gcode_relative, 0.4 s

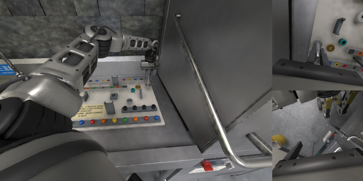R 210 -280 297, 0 0 -100, 0 100 0, 110. L 573 338 101, 1 0 -100, -70 72 0, 15. Base. Head 40 38. Camera 107 56 417, 60 51 -62, 64 -77 0

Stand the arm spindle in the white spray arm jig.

T2 G91 G1 X-54.5 Y26.7 Z24.7 A0.0 B0.0 C0.0 S0.4
